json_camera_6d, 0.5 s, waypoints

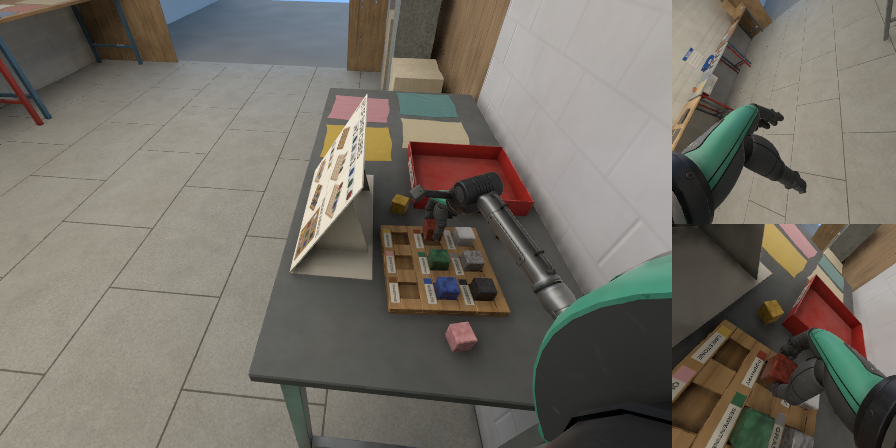R 242 9 775, -1 73 68, 2 -68 73, 34, tips 15 18 124, 24 67 126, 7 67 125, -10 43 56, -22 42 51. L -581 95 237, -1 72 69, 42 63 -65, 96, tips 15 12 123, 21 -106 124, 4 -106 125, -13 -107 122, -28 -104 102. Base. Head -25 42. Camera 593, 1 -72 -69
{"right": {"position": [0.242, 0.009, 0.775], "rotation": [-1.000, -0.022, 0.009, 0.022, -0.680, 0.733], "gripper": 0.034, "thumb": [0.015, 0.018, 0.124], "index": [0.024, 0.067, 0.126], "middle": [0.007, 0.067, 0.125], "ring": [-0.010, 0.043, 0.056], "little": [-0.022, 0.042, 0.051]}, "left": {"position": [-0.581, 0.095, 0.237], "rotation": [0.907, -0.283, 0.313, 0.422, 0.631, -0.651], "gripper": 0.096, "thumb": [0.015, 0.012, 0.123], "index": [0.021, -0.106, 0.124], "middle": [0.004, -0.106, 0.125], "ring": [-0.013, -0.107, 0.122], "little": [-0.028, -0.104, 0.102]}, "base": [0.000, 0.000, 0.000], "head": [-0.437, 0.733]}

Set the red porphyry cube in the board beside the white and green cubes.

{"right": {"position": [0.243, 0.012, 0.775], "rotation": [-0.999, -0.036, -0.005, 0.021, -0.687, 0.727], "gripper": 0.020, "thumb": [0.018, 0.048, 0.115], "index": [0.022, 0.051, 0.121], "middle": [0.006, 0.054, 0.120], "ring": [-0.010, 0.043, 0.056], "little": [-0.022, 0.041, 0.051]}, "left": {"position": [-0.581, 0.095, 0.237], "rotation": [0.907, -0.283, 0.313, 0.422, 0.632, -0.651], "gripper": 0.096, "thumb": [0.015, 0.012, 0.123], "index": [0.021, -0.106, 0.124], "middle": [0.004, -0.106, 0.125], "ring": [-0.013, -0.107, 0.122], "little": [-0.028, -0.104, 0.102]}, "base": [0.000, 0.000, 0.000], "head": [-0.437, 0.733]}
